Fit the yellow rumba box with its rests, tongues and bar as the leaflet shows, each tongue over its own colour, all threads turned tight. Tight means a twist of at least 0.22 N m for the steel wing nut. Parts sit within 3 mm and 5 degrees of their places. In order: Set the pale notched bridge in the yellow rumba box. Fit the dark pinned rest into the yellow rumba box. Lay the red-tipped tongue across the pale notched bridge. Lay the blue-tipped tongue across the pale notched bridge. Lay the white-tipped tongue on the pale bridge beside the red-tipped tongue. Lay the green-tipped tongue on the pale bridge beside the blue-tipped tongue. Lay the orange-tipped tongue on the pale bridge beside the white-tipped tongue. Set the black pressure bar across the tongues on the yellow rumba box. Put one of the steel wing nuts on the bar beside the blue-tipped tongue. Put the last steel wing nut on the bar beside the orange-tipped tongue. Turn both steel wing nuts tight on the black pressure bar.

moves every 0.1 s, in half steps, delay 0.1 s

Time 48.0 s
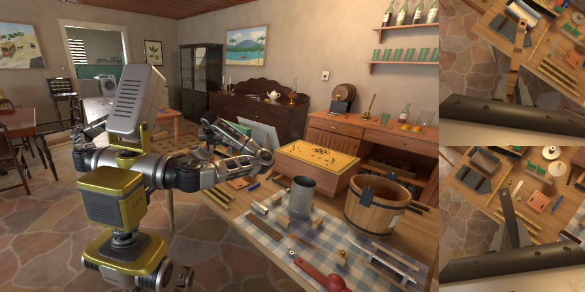C523 R486605496500584555600500500023e541592439 L396604514522584550592500460017e318593478

B476498569
B477499564
B479499559
B481499554
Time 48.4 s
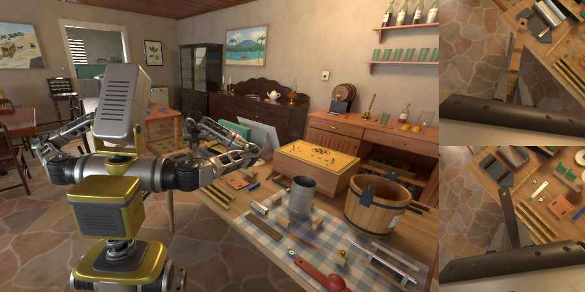C523 R464605497489584553598500521023e530592452 L372604497511584553598500480017e304593447

R502500500 B484499548
L502500502 B486500541
B488500533
B490500526
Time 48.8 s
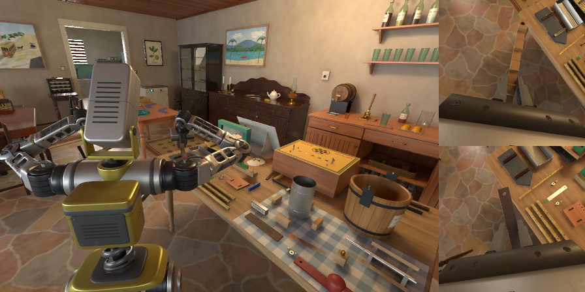C523 R449605496482584551594500534023e522593459 L359604482503584554600500494017e298593425

R502500500 B493500518
L502500502 B497500511
R502500500
B504500503
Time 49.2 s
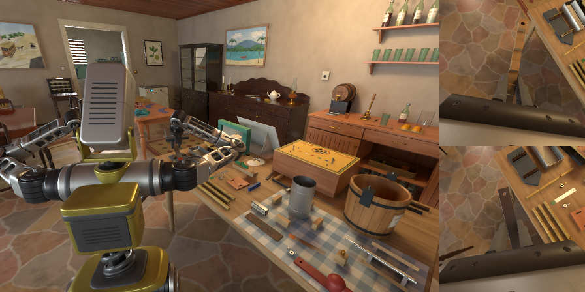C523 R444605494479584550592500539023e519593461 L354604477501584555600500498017e297592419

B511500507
B519500513
B525500517
B531501521
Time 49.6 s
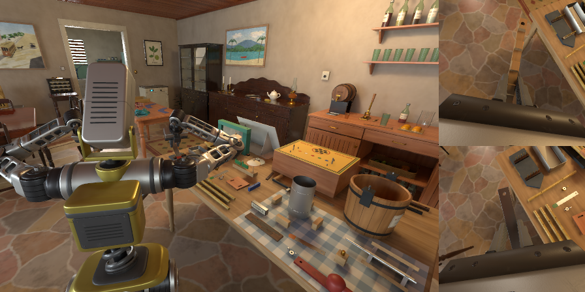C523 R440605501478584550591500541023e515593471 L351604481499584555600500501017e294592422

B538501526
R498500502 L498500500 B544501530
B549501533
B554502537
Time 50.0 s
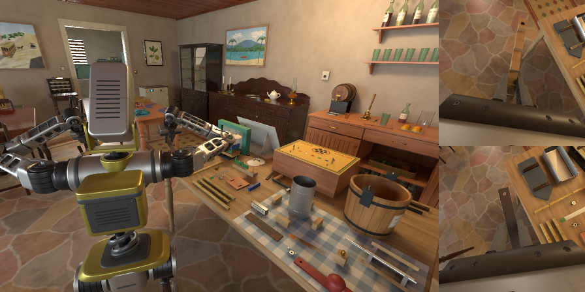C523 R426605519474584548587500548023e503593497 L339604492495584554600500509017e287592429

B558502540
R496500501 B562502542
B565503544
B568503547
